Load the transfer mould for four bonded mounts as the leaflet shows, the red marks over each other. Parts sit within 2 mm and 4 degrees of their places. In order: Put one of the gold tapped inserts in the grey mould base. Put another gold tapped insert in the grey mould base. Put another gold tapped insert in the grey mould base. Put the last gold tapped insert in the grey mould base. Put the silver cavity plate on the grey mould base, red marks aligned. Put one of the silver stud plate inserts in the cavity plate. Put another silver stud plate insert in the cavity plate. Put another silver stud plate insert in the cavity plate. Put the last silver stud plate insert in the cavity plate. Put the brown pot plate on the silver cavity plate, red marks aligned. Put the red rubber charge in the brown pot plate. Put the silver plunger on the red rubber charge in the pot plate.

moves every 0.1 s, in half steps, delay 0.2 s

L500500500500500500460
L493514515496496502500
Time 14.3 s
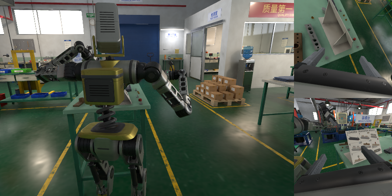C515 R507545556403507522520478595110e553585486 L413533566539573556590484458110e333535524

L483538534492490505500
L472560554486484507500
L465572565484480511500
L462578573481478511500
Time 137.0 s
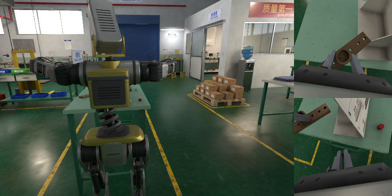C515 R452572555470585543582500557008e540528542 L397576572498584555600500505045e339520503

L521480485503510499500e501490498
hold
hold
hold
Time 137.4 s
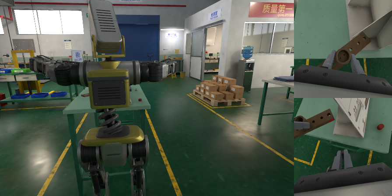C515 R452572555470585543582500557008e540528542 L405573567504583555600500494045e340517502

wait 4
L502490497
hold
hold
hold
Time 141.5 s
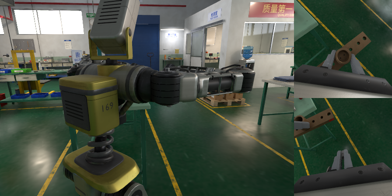C515 R534571473509585552598500482008e587528401 L509572514542583537566500425045e418517515

B570495420
B569495422
B566495425
B562495429
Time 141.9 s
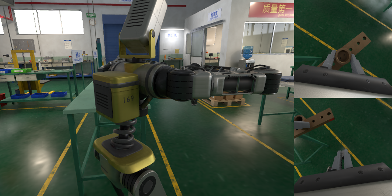C515 R570572476521585548592500460008e605528394 L555572522549583526547500412045e466517544

B556496435
B549497443
B542498452
B534499462
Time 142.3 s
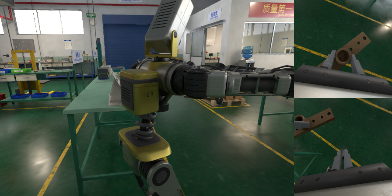C515 R603572472530585543581500442008e619528384 L598572520553583515527500404045e516517560

R497498501 B524500473
L493492500 B514500484
R494498501 L492490502
B503500501
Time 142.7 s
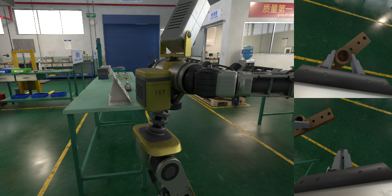C515 R621572466535585539574500432008e626528377 L621572515555583509516500401045e544517565

B507500505
B513500506
B518500508
B523501511
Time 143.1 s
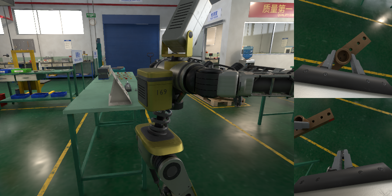C515 R622572467536585539573500432008e628528378 L623572515555583508515500401045e547517565

B528501514
B532501516
B536500518
B540500520
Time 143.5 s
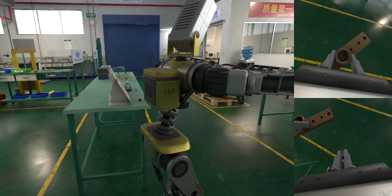C515 R630572473535585540575500434008e639528385 L629572522555583510518500402045e551517570

B545501522
B549501523
B552501525
B555501528
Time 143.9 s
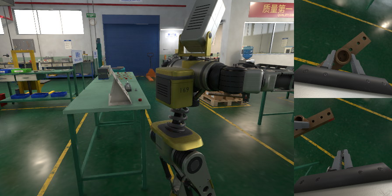C515 R644572486532585542579500439008e657528398 L640572534554583513524500403045e559517577

B559502530
L497494501 B562502531
B565502532
B567502533
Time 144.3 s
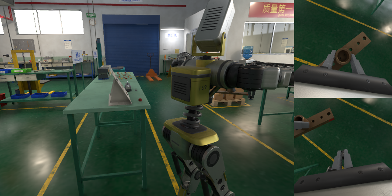C515 R661572504529585544584500445008e682528418 L654572552553583518532500405045e570517588

B569502534
B571502535
B573503537
B575503537
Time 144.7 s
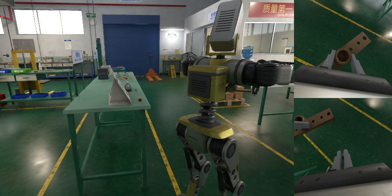C515 R681572528524585547589500454008e710528444 L669572575551583523541500409045e581517603

B576503538
B577502538
B577502538
B577503538
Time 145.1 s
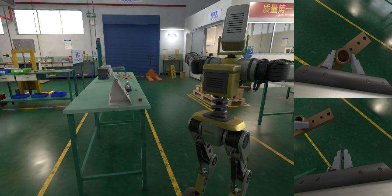C515 R699572558519585549593500464008e737528477 L682572603548583528551500414045e592517621

B576503538
R497498501 B576503538
B576502537
B575502537
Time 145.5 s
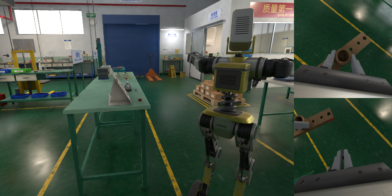C515 R715572590513585551597500475008e762528514 L693572633544583533560500420045e602517641

B573503536
B571503536
B569502534
B567502533
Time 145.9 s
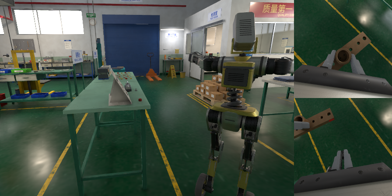C515 R727572623507585552599500485008e782528553 L700572663540583538568500427045e609517661

B564502532
B561502531
B558501529
B555501527
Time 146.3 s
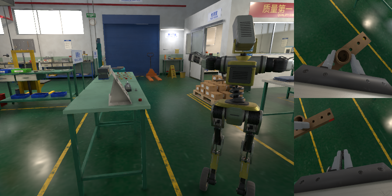C515 R734572653502585553600500495008e796528589 L704572691536583542575500434045e613517679

B552501526
B548501524
B544501522
B539501519
